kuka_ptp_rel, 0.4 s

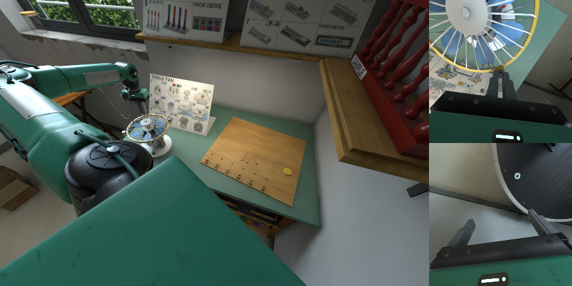R joints -52 11 -5 79 8 -26 44, -81 -305 435, 0 1 -100, 64 77 1, 110. L joints 67 107 -86 83 -82 73 -166, 298 811 967, 1 1 -100, -62 78 0, 9. Torso joints 681. Base. Head 46 49. Camera 105 59 1469, 46 47 -75, 72 -70 0

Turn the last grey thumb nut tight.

R: PTP_REL {A1 0.09, A2 0.02, A3 -0.03, A4 -0.15, A5 0.04, A6 0.06, A7 -0.01}
L: PTP_REL {A1 -1.26, A2 -0.16, A3 0.83, A4 -0.35, A5 0.52, A6 -0.09, A7 44.85}
L: GRIP(9.4)
